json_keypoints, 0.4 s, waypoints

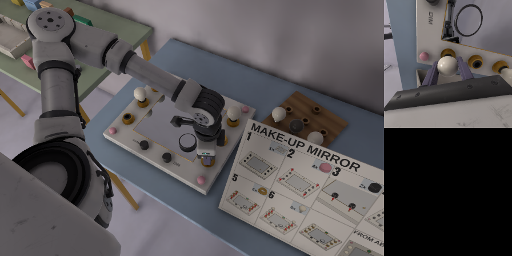R 559 -75 85, 1 1 -100, 90 44 1, 43. Base. Camera 239 -264 787, 44 33 -83, 52 -85 -6
{"arm": {"points": [558.3, -75.1, 205.0, 530.5, -88.4, 84.7, 587.6, -60.6, 85.2]}, "base": [0.0, 0.0, 0.000]}

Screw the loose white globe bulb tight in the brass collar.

{"arm": {"points": [557.8, -75.0, 205.0, 528.1, -98.4, 84.5, 590.0, -50.3, 85.4]}, "base": [0.1, -0.1, 0.000]}
